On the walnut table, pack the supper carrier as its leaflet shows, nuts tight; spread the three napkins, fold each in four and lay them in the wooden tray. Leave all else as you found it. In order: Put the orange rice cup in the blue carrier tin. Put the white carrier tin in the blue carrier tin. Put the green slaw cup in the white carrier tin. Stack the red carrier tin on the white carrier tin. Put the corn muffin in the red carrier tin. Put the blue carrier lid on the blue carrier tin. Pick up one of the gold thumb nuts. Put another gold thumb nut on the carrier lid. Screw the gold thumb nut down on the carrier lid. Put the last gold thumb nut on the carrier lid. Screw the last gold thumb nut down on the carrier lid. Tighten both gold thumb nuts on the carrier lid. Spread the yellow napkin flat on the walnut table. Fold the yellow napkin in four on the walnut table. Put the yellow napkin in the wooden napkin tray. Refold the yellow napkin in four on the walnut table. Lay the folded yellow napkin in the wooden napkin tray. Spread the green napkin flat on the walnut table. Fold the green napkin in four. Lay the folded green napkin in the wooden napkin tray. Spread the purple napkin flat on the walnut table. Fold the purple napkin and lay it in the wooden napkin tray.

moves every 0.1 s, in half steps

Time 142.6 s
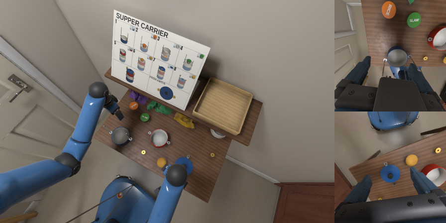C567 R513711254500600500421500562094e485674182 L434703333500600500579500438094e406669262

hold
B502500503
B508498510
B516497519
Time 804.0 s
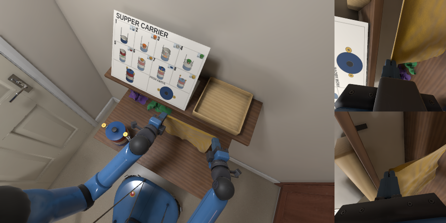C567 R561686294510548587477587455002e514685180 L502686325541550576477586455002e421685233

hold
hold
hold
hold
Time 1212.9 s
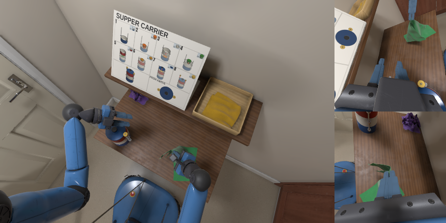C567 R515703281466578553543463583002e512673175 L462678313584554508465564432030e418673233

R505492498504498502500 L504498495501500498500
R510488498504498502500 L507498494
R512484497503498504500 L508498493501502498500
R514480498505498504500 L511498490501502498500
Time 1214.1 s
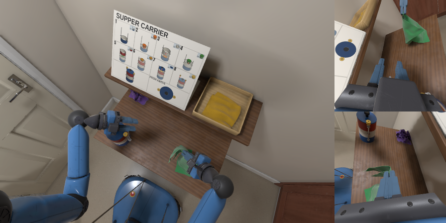C567 R525689279454566559542457580002e513673179 L470677307587549508467569436030e419673226

R521474499506496505500 L512496488502502496500
R519476498505496504500 L512498488502502496500
R518476500505496504500 L514498489504502497500
R520478500505498504500 L514498489
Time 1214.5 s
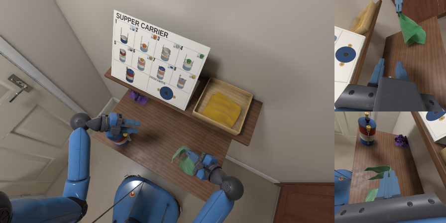C567 R530684279450562560541456580002e515673182 L472677304588547508467571438030e418673224

R522478499505498504500 L514498489502500496500
R522478499506496505500 L514498489502502496500
R522478501507496503500 L512496488504502497500
R520478500505496503500 L514496489504500497500
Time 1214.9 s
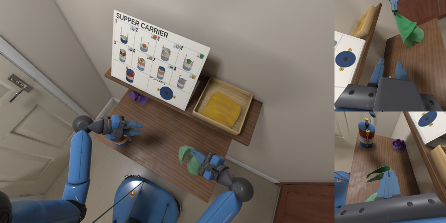C567 R535679279446558562540453579002e517673185 L476676302589545508469573439030e418672221

R520478500505498504500 L514498489504500497500
R520478500505498504500 L512498488502502496500
R522478501505496504500 L513498486502502496500
R522478501505496504500 L514498489
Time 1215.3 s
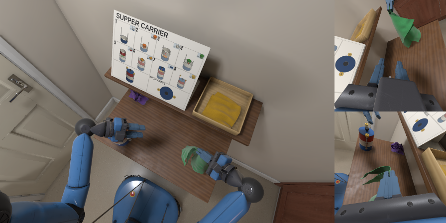C567 R539674279443554562540452578002e521672189 L479676299590543508470575441030e417672218

R520480500505498504500 L513498491504502497500
R516480499505498503500 L511498490
R513484500504498502500 L509498491501500498500
R511488501504498502500 L505498494501500498500
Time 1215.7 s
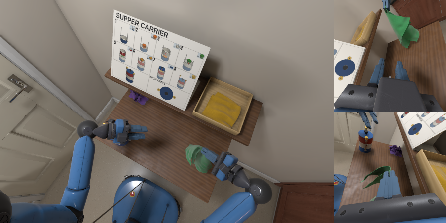C567 R543671279441551563540451577002e524672191 L481676297591542508470576442030e416672216

R506492501 L504500497
R504496500 L504500497
R502498501
hold
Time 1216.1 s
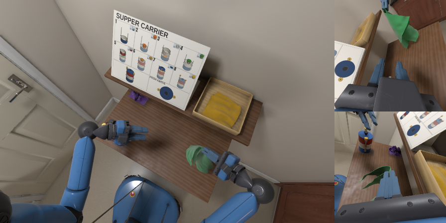C567 R544670279441550563540450577002e525672192 L482676297591541508470576442030e416672216

hold
hold
hold
hold
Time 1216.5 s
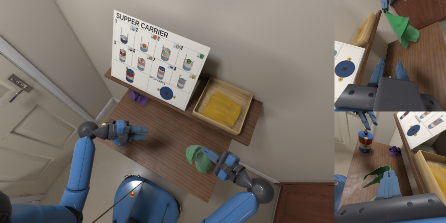C567 R544670280441550563540450577002e525672192 L482676297591541508470576442030e416672216

hold
hold
hold
hold
